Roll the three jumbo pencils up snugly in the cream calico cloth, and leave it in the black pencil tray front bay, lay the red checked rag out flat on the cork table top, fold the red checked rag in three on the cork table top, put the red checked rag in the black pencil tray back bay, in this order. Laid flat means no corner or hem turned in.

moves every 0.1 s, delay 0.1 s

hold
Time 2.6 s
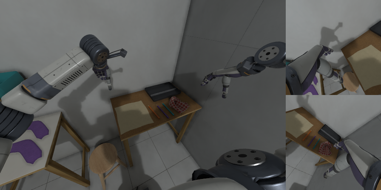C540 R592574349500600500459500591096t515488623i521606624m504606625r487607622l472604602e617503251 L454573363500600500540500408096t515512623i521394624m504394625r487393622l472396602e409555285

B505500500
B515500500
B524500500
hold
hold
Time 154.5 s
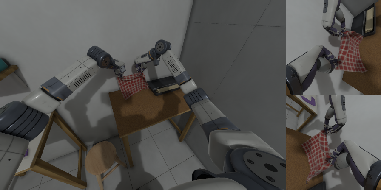C540 R495574405484593534403479512000t515534624i521547625m504548626r487547622l472549609e567580336 L464575391486593535455525414000t516460623i521446626m504448624r488452622l473450609e416559288

R490502525508499503500 L489502525508502504500
R491502521507499503500 L491503521507501503500
R494503515505499502500 L494502514505501502500
R496501509503499501500 L496502509e502497500
R498501504 L498501505502500500500e500496500
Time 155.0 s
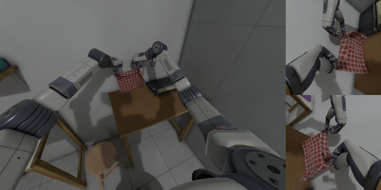C540 R489574417478587545404473506000t515534624i521547625m504548626r487547622l472549609e560578337 L459575404481587546451532419000t516460623i521446626m504448624r488452622l473450609e421559290

R499500501501500500500
hold
hold
hold
hold
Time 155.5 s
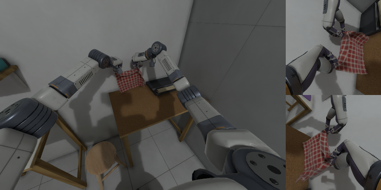C540 R489574419478586546404473506000t515534624i521547625m504548626r487547622l472549609e559578337 L458575405481586548451534420000t516460623i521446626m504448624r488452622l473450609e421558290

hold
hold
hold
hold
hold
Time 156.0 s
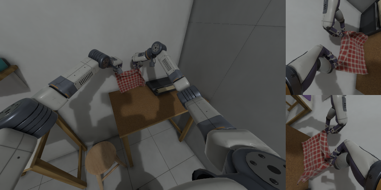C540 R489574419478586546404473506000t515534624i521547625m504548626r487547622l472549609e559578337 L458575405481586548451534420000t516460623i521446626m504448624r488452622l473450609e421558290

hold
hold
hold
hold
hold
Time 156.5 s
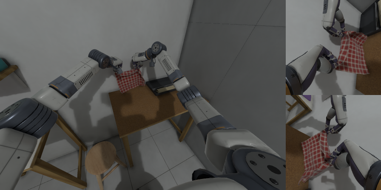C540 R489575419478586546404473506000t515534624i521547625m504548626r487547622l472549609e559578337 L458575405481586548451534420000t516460623i521446626m504448624r488452622l473450609e421558290

hold
hold
hold
hold
hold
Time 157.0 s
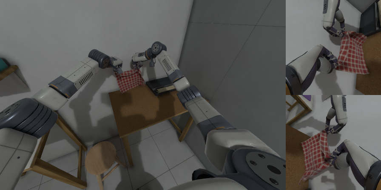C540 R489574419478586546404473506000t515534624i521547625m504548626r487547622l472549609e559578337 L458575405481586548451534420000t516460623i521446626m504448624r488452622l473450609e421558290

hold
hold
hold
hold
R500502500 L500501499
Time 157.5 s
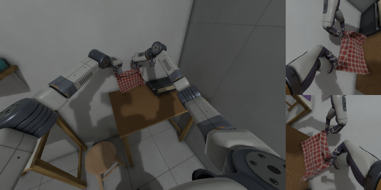C540 R489574419478586546404473506000t515534624i521547625m504548626r487547622l472549609e559578337 L458575405481586548451534420000t516460623i521446626m504448624r488452622l473450609e421558290

R500504499 L500503499499500500500
R501508498499500500500 L501506498
R502511498498501500500 L502507497498500500500
R502515497 L502509496
R502516496498500499500 L501510496498499499500
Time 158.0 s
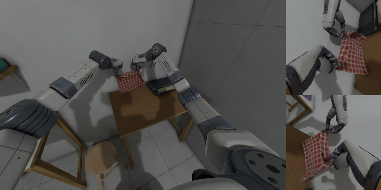C540 R489577418478587545404473506000t515534624i521547625m504548626r487547622l472549609e560580337 L459577404482587546451532419000t516460623i521446626m504448624r488452622l473450609e421559290

R503516493497500499500 L502510493498499498500
R504515490497501498500 L504509490497499498500
R506512484496501498500 L506508485496499498500
R508510479495501498500 L508507480495499498500
R510507475494501498500 L510506474494499497500
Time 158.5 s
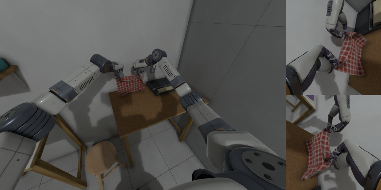C540 R491585413481589541403475509000t515534624i521547625m504548626r487547622l472549609e564585335 L460582400483589542453530417000t516460623i521446626m504448624r488452622l473450609e418562289

R511506471493501497500 L511505471493499497500
R512505470493501497500 L512505470493499497500e486500493
R512505469492501497500 L512505470492499497500
R512505469492501497500 L512506469492499497500
R511506469492501497500 L512507469492499497500
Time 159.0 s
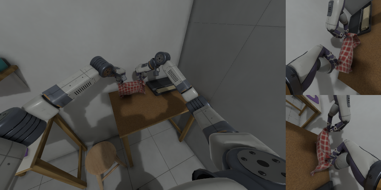C540 R497589399486594531403481513000t515534624i521547625m504548626r487547622l472549609e573589331 L466585385487594531456523413000t516460623i521446626m504448624r488452622l473450609e411564286

R511510469492501497500e520504492 L511510468492498497500
R511513468492501497500 L512513466492498497500
R511518467492501496500 L512520465492499496500
R510521466492501496500 L512525464492500496500
R509525468492501497500 L511529465492500496500
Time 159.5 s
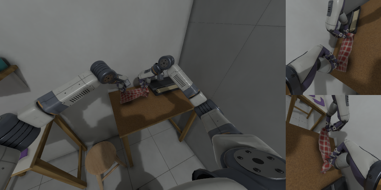C540 R503594382492598518402489517000t515534624i521547625m504548626r487547622l472549609e583592327 L472591368492598518459514410000t516460623i521446626m504448624r488452622l473450609e406568283

R510528469492500497500 L510532466492499497500e492516492
R509530471492500497500 L510534469492499497500e493515492
R508529473493500497500 L509532472493500498500e495517492
R507527476495500498500 L508531474495500498500e496519492
R507525478496500498500 L508529476496500498500
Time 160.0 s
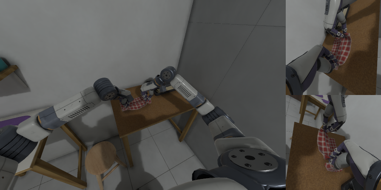C540 R508608366497600505402496519000t515534624i521547625m504548626r487547622l472549609e592597319 L478607351497600506460504408000t516460623i521446626m504448624r488452622l473450609e402577278

R506521482497500499500 L506524481497500498500
R505517485497500499500 L505520484497500499500
R503513489 L504514488
R502508493 L502509493498500500500
R502504497 L501505496
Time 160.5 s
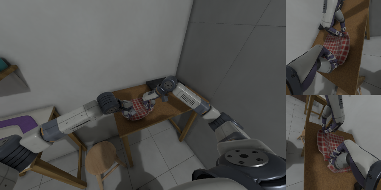C540 R511618357499600500402499519000t515534624i521547625m504548626r487547622l472549609e598600313 L481618341500600501461501408000t516460623i521446626m504448624r488452622l473450609e401584275

hold
hold
hold
R497501499 L498501500
R493503498499500499500 L496502499
R489504498 L494503497
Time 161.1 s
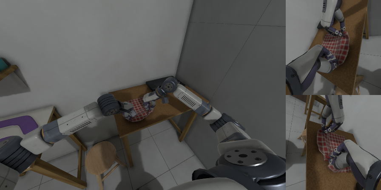C540 R511619356500600500402500519000t515534624i521547625m504548626r487547622l472549609e598600312 L481619340500600499461499408000t516460623i521446626m504448624r488452622l473450609e401585275

R487505498 L492504496
R487507497 L491506496
R487508497 L492508497
R489509497 L493510497
R490511498 L494511497
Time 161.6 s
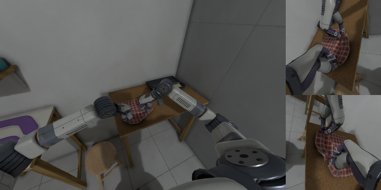C540 R505622354500600499402501519000t515534624i521547625m504548626r487547622l472549609e594603314 L477622338500600499461499408000t516460623i521446626m504448624r488452622l473450609e398586272

R493511498 L495510498
R494510499 L496510499
R496508499 L498508499
R497506499 L499506499
R499504499 L499503500
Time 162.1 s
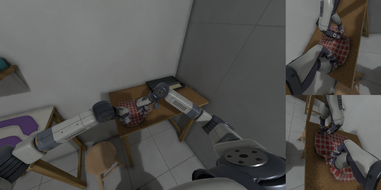C540 R501627353500600499402501519000t515534624i521547625m504548626r487547622l472549609e591606313 L475627337500600499461499408000t516460623i521446626m504448624r488452622l473450609e396589269

hold
hold
hold
Rt501514496i499494498m500498498r500503500l499503501 L500501500t500490497i499508497m501500500r500498500l499498501
R500502500t500499500i500511502m500513501r499515502l497513502 L500502500t499502500i499496499m500491501r500492500l497490501
R501503500t500481500i500530502m500533502r498531501l498531501 L500503499t499517501i500484499m500482501r500481501l499479501
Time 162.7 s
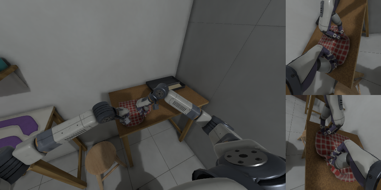C540 R501628353500600499402501519000t515535624i521548625m504549626r487549622l472551610e591606313 L475628337500600499461499408000t516460623i521446626m504447624r488451622l472449610e396589269

R502504500500501500500t500475501i500534501m500532500r500530500l501532499 L499503499t499522502i500483500m500480501r500478500l500480500
R504504500500502500500t500473500i500530498m501526498r501518498 L499502498t500521501i500479500m500485500r500485500l501486499
R504505500t500487499i500523496m501518496r502511498l502510498 L499503498t500515500i500484500m500489500r500490499l501492499
R504504499500502499500t500493499i500515496m501510498l501504499 L499503498t500510499i500487499m500493500l501494499
R504503499i500504499m500501500 L498503498t500508500i500492500m500495501r500496500
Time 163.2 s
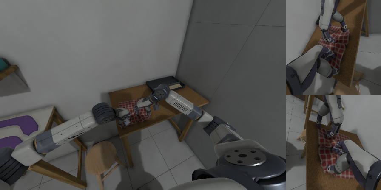C540 R502628353500600500402500521062t515510624i521587624m504587624r487583622l472586610e593606312 L475628336500600500461500408042t515481624i521424625m504424624r487427622l472425610e396590268

R505503499499502500500i500497501m500496501r500501500 L498502497
R505502499499502500500i500494502m499495501 L498502497t500496501i500501501m500498501r500502500l500502500
R505502499500502500500 L498502497t501486499i500507500m500502500
R504503499500502500500m500498501 L499503497t501479497i500511500m500505500r500502500
R504503499500502500500t500500501 L499503497t500501500i500504500m500503500r500498500l500498500
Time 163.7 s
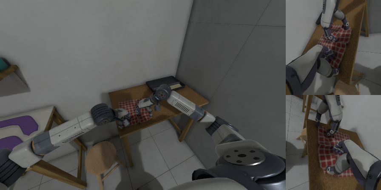C540 R504628353501600500403501524063t515507624i521585625m504585625r488585621l472587609e595605311 L474628335500600500461500408040t515477624i521421625m504423625r487426622l472424609e395590267

R505503499499502500500i500499501m500498501 L499502497t500501500i500501500r500502500l500502500
R505503499499502500500t501501501 L498502497t500497500i500503500m500502500r500503500
R505503499500502500500 L498503497t500494499
R505503499500502500500r500497500l500496500 L499502497t500497500i500502500m500501500
R505503499499502500500t501504500i500498500r500494500l500494500 L499501497t500501500i500501500r500502500l500502500
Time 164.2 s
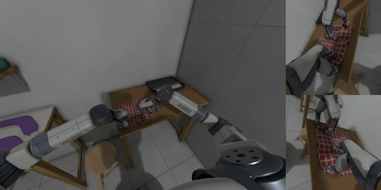C540 R506628352501600500404501528060t515509625i521584626m504584626r488585621l472587609e597605310 L473628334500600500461500408029t516470623i521426625m504427625r487429622l472426609e394590266

R505504499499502500500t501509499i500495499m500497499 L499499498t500503501
R505504499500502500500 L499496499e498494501
R505503499500503500500i500496500m500496500r500497500l500497500 L500492500t500503501i500500501
R504503499i500497500m500496500r500495500l500496500 L500490500t500509501i500499501m500498501r500494500l501494500
R503503499500502500500t500502500r500495500l500495500 L500489500i500499500
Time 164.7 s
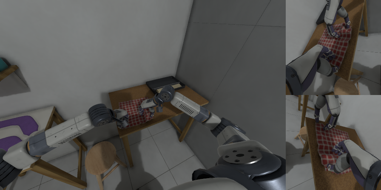C540 R508628352501600500405501531048t515516624i521579625m504580625r488578621l472579609e599604308 L473626333500600500461500408033t515474624i521426626m504426625r488430622l472428609e393588266

R504502498500502500500m500497500r500496500l500496500 L500489501
R504499498499502500500r500497500 L500490502l500499500
R504495499499502500500i500499500m500498500l500498500 L499490503
R502487500500502501500i500499500r500498500 L498491504
R502480501501502501500t500493500i500505500m500505500r500510500l500510500 L497491505500499500500
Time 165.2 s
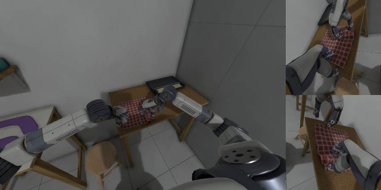C540 R510627351501600499406501534044t515518624i521577625m504576625r488572621l472574609e601603307 L472621333500600499461499408041t515481624i521425625m504425626r487424622l473422609e393586267

R507479503500507500500t500491500i500507500m500508500r500511500l500513500 L496491505500495500500
R513481505500512500500r500511500 L494489505500490500500
R518482507500516500500 L494488504501486500500
R521483507500518500500 L493487502501484500500
R522483508500519500500 L493487501500484500500
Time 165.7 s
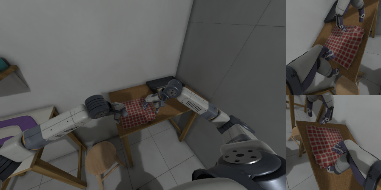C540 R516617353500600500414501551059t515509624i521584625m504584625r488584622l472587609e604599308 L470616336500600500475500403041t515481624i521425625m504425626r487424622l473422609e393584269

R522484508500519500500 L493487502500484500500
R518487507500516500500 L495490502500487500500
R513491504500511500500 L496493501500490500500
R507495502500506500500 L497496501
hold
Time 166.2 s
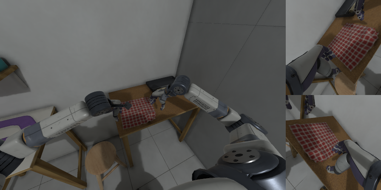C540 R525610356500600500430500572060t515509624i521584625m504584625r488585622l472587609e610594306 L467610336501600500497500400041t515481624i521425625m504425626r487424622l473422609e395582271

L500500500
hold
hold
R497503499500497500500t501504500i500499500r500497500l500497500
R495506497500494500500
R492510494500489500500
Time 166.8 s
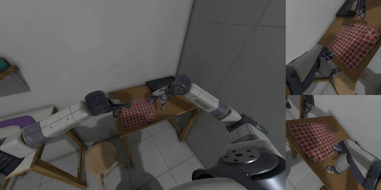C540 R524611356500600500429500571058t515511624i521583625m504584625r488583622l472585609e610594305 L467610336500600500497500400041t515481624i521425625m504425626r487424622l473422609e395582271

R489513491500485500500i500499500m500499500
R487516490500483500500t500501500i500499500m500500501
R486516490500482500500t500499500i500498500m500497500
R486517490500482500500
R487518490500483500500m500498500
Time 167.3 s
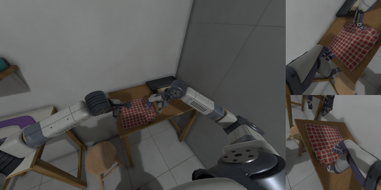C540 R518618351500600500413500549054t515513624i521582625m504582625r488582622l472584609e609596305 L467610336500600500497500400041t515481624i521425625m504425626r487424622l473422609e395582271

R490519493500487501500
R493519495500491501500
R497518497500495500500
R499515499t500500501
R500510500
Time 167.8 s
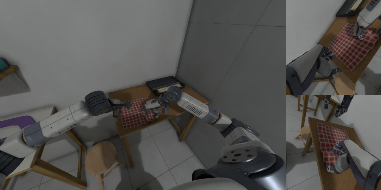C540 R515627348500600500405500533054t515512624i521581625m504581625r488582622l472584609e606600304 L467610336500600500497500400041t515481624i521425625m504425626r487424622l473422609e395582271

R500505500
R501504500
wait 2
Rt500487499i500512500m500514500r500512500l501508499
R502504500t500483499i500514500m500519500r500514500l501510498
R503504499t500482499i500512500m500520500
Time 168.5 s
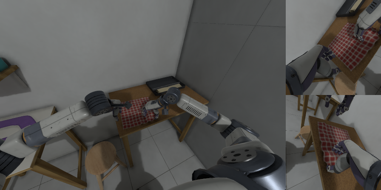C540 R514628349500600500405500533065t515507624i521587625m504586625r488588622l472589609e606601304 L467610336500600500497500400041t515481624i521425625m504425626r487424622l473422609e395582271

R504504499t500488499i500506500m500514500l500504498
R504503499i500501500r500501500
R503503499t500499500i500499500m500504500r500496500l499501500
R503503499t500506501m500497501r500495500l499500500
R504503499t500507501m500494501r500501500l499504498
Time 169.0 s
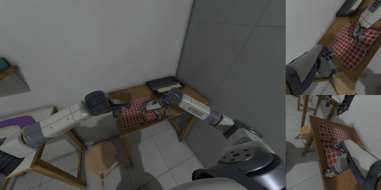C540 R516629348499600501405499533092t515492624i521596625m504602624r488593622l473592608e608600303 L467610336500600500497500400041t515481624i521425625m504425626r487424622l473422609e395582271

R504503498
R504503498t500503500e501502497
R504503499i500498500m500499500r500497500l500498501
Rt500502500m500499500r500496500
Rt500499500i500501500m500494500r500501500l501499501
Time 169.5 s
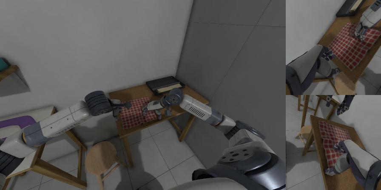C540 R517629348499600500405499533083t515499624i521594625m504600625r488593622l472595607e609600302 L467610336500600500497500400041t515481624i521425625m504425626r487424622l473422609e395582271

Rt500499500i500501500m500493501
R501502499m500493501l500502499
R502499499m500494501
R502491500m500494501
R501482501
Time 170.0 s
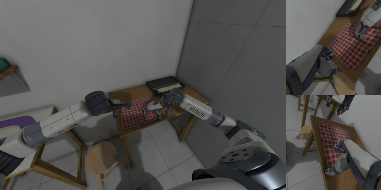C540 R518628347500600500405500533080t515499624i521595625m504593625r488595622l472595607e609600301 L467610336500600500497500400041t515481624i521425625m504425626r487424622l473422609e395582271

R502478503500504500500m500501500l500499501
R504479506500508500500m500503500
R507484510500514500500m500504500l500500501
R509488513500518500500l500501499
R510490514500519500500
